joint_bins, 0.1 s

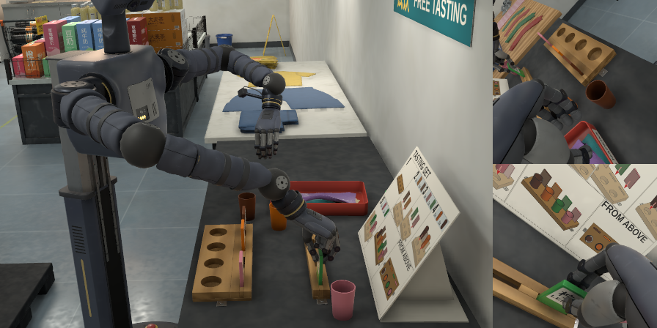R joints 86 31 -113 75 66 -33 43, 670 -148 86, 0 0 -100, 94 34 0, 3, tips 15 39 124, 24 56 125, 7 57 125, -10 42 56, -22 41 51. L joints 50 86 -62 124 111 -58 -55, 362 274 179, 0 0 -100, -14 99 0, 34, tips 15 -22 124, 21 -71 125, 4 -71 125, -12 -72 122, -28 -73 109. Torso joints 740. Base. Camera 1020 -1343 785, -38 86 -35, 92 39 -4

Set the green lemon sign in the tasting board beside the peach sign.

129 129 129 130 128 127 128 0 128 128 128 128 128 128 128 128 128 128 128 128 128 128 128 128 128 128 128 128 128 128 89 128 128 128 128 128 128 128 128 128 128 128 128 128 128 128 128 128 128 128
